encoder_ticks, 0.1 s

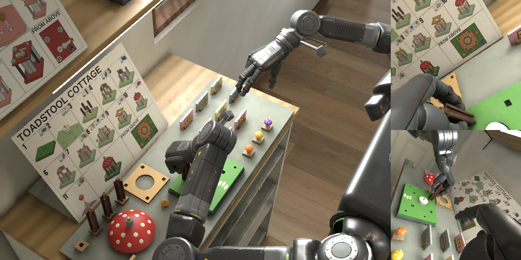R joints 51 73 -42 109 116 -57 -42, 431 -250 1036, 13 28 -95, 40 86 31, 96, tips 15 -12 123, 24 105 124, 6 106 125, -10 40 66, -21 39 60. L joints 68 23 -72 106 36 -97 76, 489 42 939, -3 0 -100, -99 -10 3, 13, tips 15 -30 124, 24 -58 126, 6 -58 126, -10 -43 57, -22 -42 51. Torso joints 311. Base. Camera 41 686 2014, 35 -55 -76, -84 -54 0
2629,2879,1570,3286,3372,1399,1570,96,15,-12,123,24,105,124,6,106,125,-10,40,66,-21,39,60,2824,2307,1230,3250,2455,943,2917,13,15,-30,124,24,-58,126,6,-58,126,-10,-43,57,-22,-42,51,311,0,0,2048

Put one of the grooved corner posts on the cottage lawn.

2628,2879,1570,3286,3372,1399,1570,96,15,-12,123,24,105,124,5,106,125,-10,40,66,-21,39,60,2822,2309,1229,3251,2453,946,2918,0,16,-35,123,24,-54,125,6,-56,124,-11,-42,56,-22,-41,51,311,0,0,2048
